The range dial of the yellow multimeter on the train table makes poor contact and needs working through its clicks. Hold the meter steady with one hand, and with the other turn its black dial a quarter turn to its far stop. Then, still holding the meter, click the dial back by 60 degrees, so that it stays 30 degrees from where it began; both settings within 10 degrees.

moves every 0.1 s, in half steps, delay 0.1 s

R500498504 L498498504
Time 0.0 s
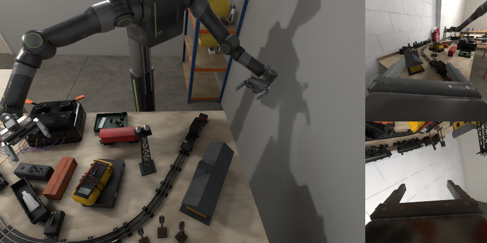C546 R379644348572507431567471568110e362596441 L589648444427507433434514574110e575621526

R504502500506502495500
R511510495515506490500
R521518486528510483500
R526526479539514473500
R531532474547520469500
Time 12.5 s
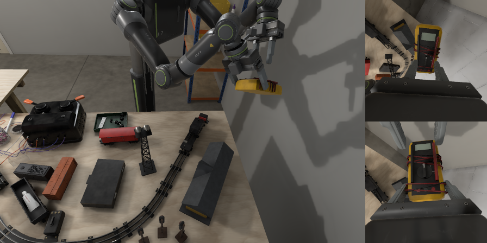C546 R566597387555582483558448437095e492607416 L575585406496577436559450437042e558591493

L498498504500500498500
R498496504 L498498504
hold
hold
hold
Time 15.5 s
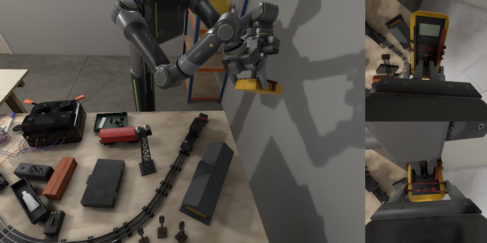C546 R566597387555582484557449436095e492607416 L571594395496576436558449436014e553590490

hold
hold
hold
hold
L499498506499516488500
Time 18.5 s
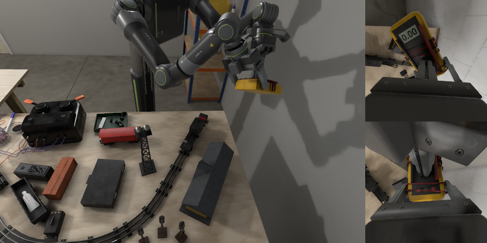C546 R566597387555582484558449436095e492607416 L571594395496576436507436424005e553590490

hold
hold
L499498506500500500510
L499498506500500500508
hold
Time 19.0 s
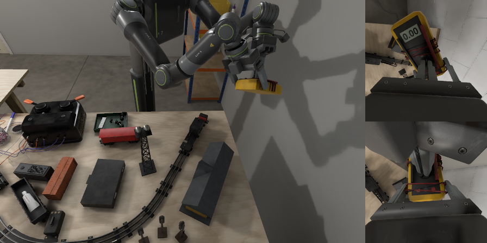C546 R566597387555582484558449436095e492607416 L571594395495576436509436423005e553590490

hold
hold
hold
L497492510
L498484516
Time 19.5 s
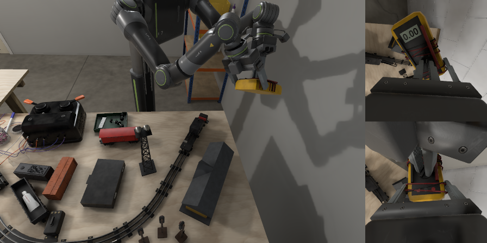C546 R566597387555582484558449436095e492607416 L571594395495577436509436423013e553590490

L499474526
L502462536
R494496503500502498500 L502456540500500498540
R486502498500508496500 L500456540500500500540
R470508485500514496500 L498460536500500500540
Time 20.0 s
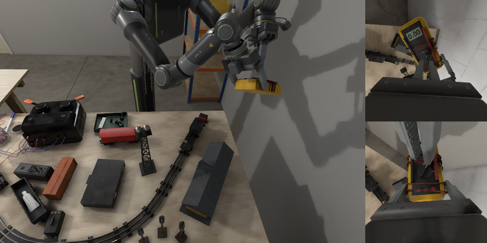C546 R565598387555582483557449436095e492607416 L572585402496576436508436424013e555590491

R455512473500520496500 L499468528500500500540
R439514461502526496500 L498480518500500500540
R426514450502532496500 L497492510500500500540
R417510443500532498500 L499498506500500500540
R413506441500530500500 L499498506500500500540
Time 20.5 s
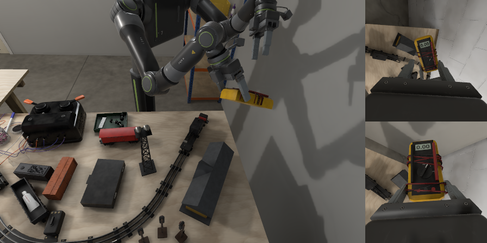C546 R550602375551580470538447424095e480613411 L572579407496576436509436424069e558589492

R413502441500528502500 L501498506500500500533
R413502443500528502500
R411500446502528502500
R409498446502526504500
R408500448502528504500
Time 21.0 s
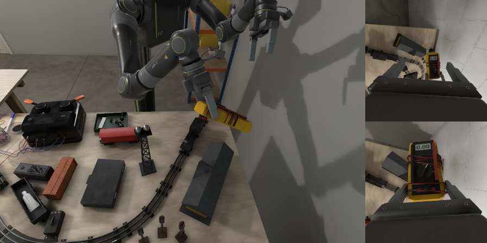C546 R525604358539582459517449416095e459612402 L572579407496577436509436423109e558589492

R406502452502530504500
R404504454504530504500
R403504459504532504500
R403506463504534504500
R406510468506534503500 L499498506
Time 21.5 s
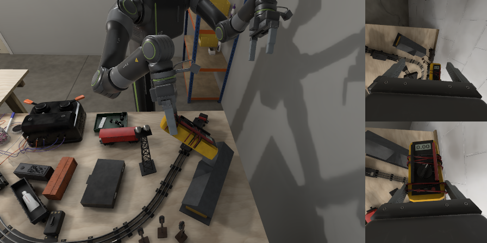C546 R498607344522586453494453412095e438606397 L572579407496577436509436423109e558589492

R409512476506534501500
R413514482504534502500
R418518487504534502500
R422520491506536501500
R427522496506536499500
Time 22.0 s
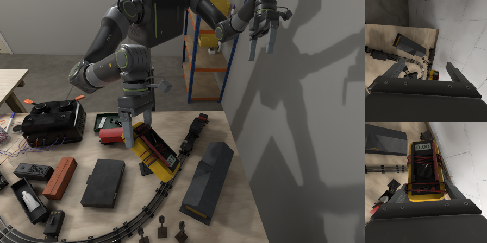C546 R474612337504589454466458416095e421601397 L572579407496577436509436423109e558589492

R432524502504534500500
R434526505504534500500
R438528507504534500500
R441530511504534500500
R445532514504534498500
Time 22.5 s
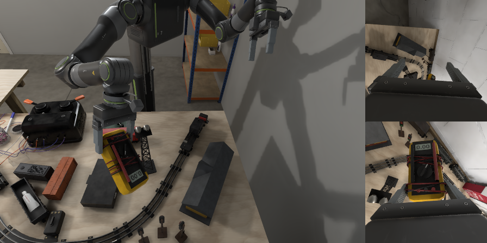C546 R456621336489591460439462430095e409599400 L572579407496577436509436423109e558589492

R447532516502536498500
R450534518502536498500
R452538519502534498500
R456538521502534498500
R458540523502536498500
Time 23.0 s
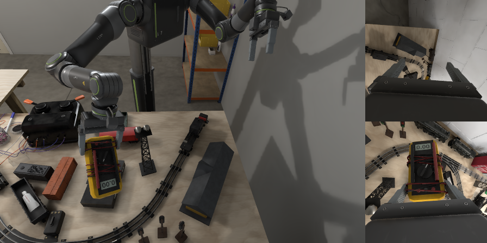C546 R442632340479593469418466454095e400598404 L572579407496577436509436423109e558589492

R460542525502536498500
R463546526500534498500
R465548528500534498500
R469550530500534498500
R471554529500534498500
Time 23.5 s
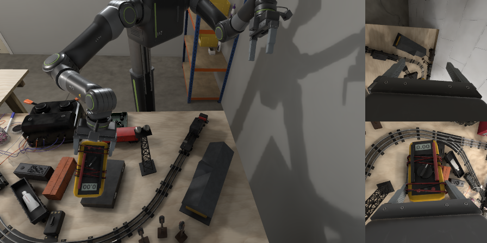C546 R431646346471594480407468484095e395601408 L572579407496577436509436423109e558589492

R471560531498534498500
R475566531492532497500
R481566526483524494500
R489562523475514491500
R492556519467510490500
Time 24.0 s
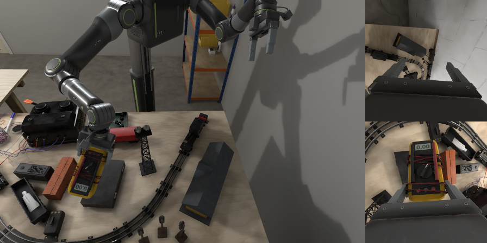C546 R425665352470593481405472513095e390609415 L572579407496577436509436423109e558589492

R496554515465506490500
R497552510465504492500
R499552508465502492500
R498550504467502492500
R498544504469502491500
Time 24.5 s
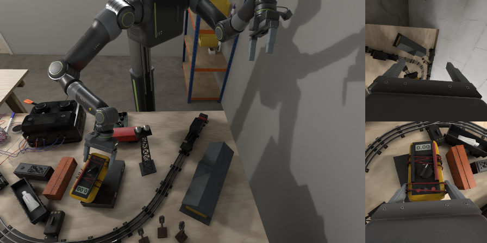C546 R424682355477585452404488524095e383619428 L572579407496577436509436423109e558589492

R500536504473500493500
R500530504477500495500
R500522504481500496500
R500518504488500499500
R500512504494500499500
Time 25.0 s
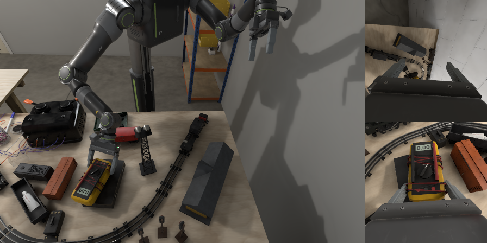C546 R424691355481573434403499526095e383630440 L572579407496577436509436423109e558589492

R500510502498500498500
R498506502500500498500
hold
hold
R498500502502500500514
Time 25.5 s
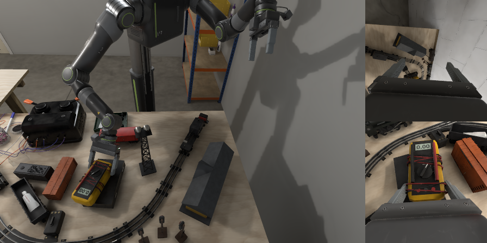C546 R424693355482571432403500526095e384633442 L572579407496577436509436423109e558589492

hold
hold
hold
hold
R500498502500500500500
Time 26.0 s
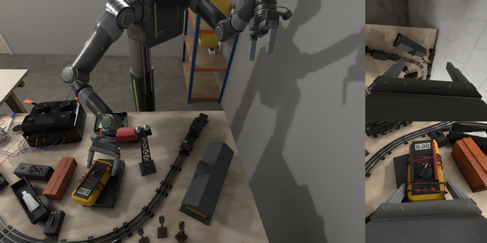C546 R424694355482571432403500526109e384633442 L572579407496577436509436423109e558589492

R500494504
R503478510
R504458516
R505438524504500500500
R505422528508500497500
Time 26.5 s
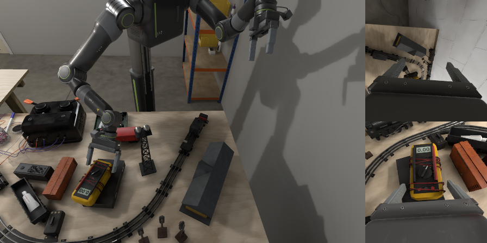C546 R425688357482572433403500526109e382631442 L572579407496577436509436423109e558589492

R506418532514500496500
R508420533520500496500
R508432533521500494500
R508444531521500494500
R505460524518500496500
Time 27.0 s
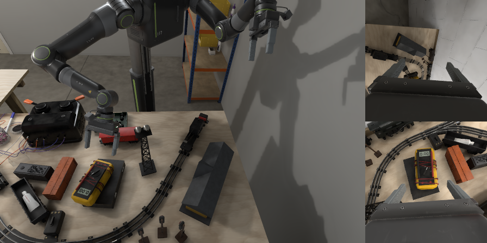C546 R427668365485582445403500526109e373605430 L572579407496577436509436423109e558589492

R502472516512500497500
hold
R498494504
hold
hold
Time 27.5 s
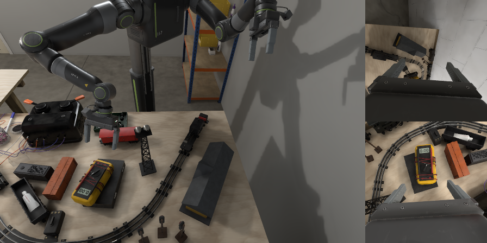C546 R427663367487586451403500526109e372590424 L572579407496577436509436423109e558589492

R500496504
hold
hold
hold
hold
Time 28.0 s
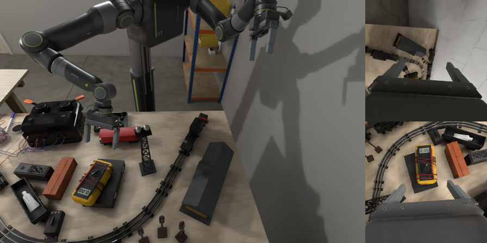C546 R427663368487586451403500526109e372590424 L572579407496577436509436423109e558589492

hold
hold
hold
hold
hold
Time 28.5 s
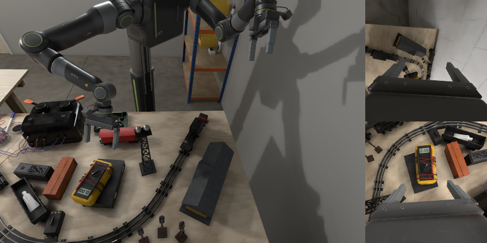C546 R427663367487586451403500526109e372590424 L572579407496577436509436423109e558589492

hold
hold
hold
hold
hold
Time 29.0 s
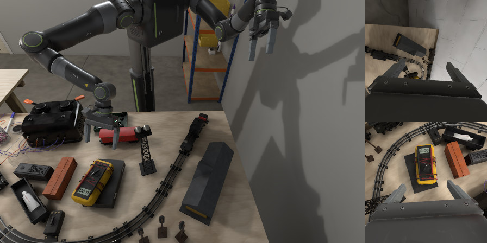C546 R427663367487586451403500526109e372590424 L572579407496577436509436423109e558589492

done
